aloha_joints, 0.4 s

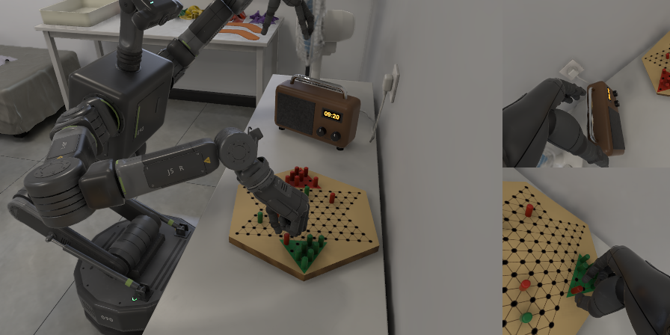R joints 125 59 -98 94 80 -65 33, 633 -313 60, 0 0 -100, 100 9 0, 9, tips 15 30 124, 15 64 125, 7 43 74, -10 40 66, -22 39 60. L joints 154 33 -85 87 98 -100 55, 512 137 330, 0 0 -100, -100 0 0, 96, tips 15 12 123, 21 -106 124, 4 -106 125, -13 -107 122, -28 -104 102. Torso joints 105. Base. Camera 734 -895 625, -24 78 -57, 96 29 0
[2.687, 0.576, -1.490, 1.516, 1.705, -1.750, 0.959, 1.00, 0.015, 0.012, 0.123, 0.021, -0.106, 0.124, 0.004, -0.106, 0.125, -0.013, -0.107, 0.122, -0.028, -0.104, 0.102, 2.186, 1.030, -1.702, 1.643, 1.405, -1.143, 0.582, 0.09, 0.015, 0.030, 0.124, 0.015, 0.064, 0.125, 0.007, 0.043, 0.074, -0.010, 0.040, 0.066, -0.022, 0.039, 0.060, 0.105, 0.000, 0.000, 0.000]

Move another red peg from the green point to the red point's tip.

[2.687, 0.576, -1.490, 1.516, 1.705, -1.750, 0.959, 1.00, 0.015, 0.012, 0.123, 0.021, -0.106, 0.124, 0.004, -0.106, 0.125, -0.013, -0.107, 0.122, -0.028, -0.104, 0.102, 2.161, 1.037, -1.707, 1.657, 1.382, -1.118, 0.595, 0.02, 0.015, 0.034, 0.124, 0.016, 0.058, 0.126, 0.006, 0.043, 0.074, -0.010, 0.041, 0.066, -0.021, 0.039, 0.060, 0.105, 0.000, 0.000, 0.000]
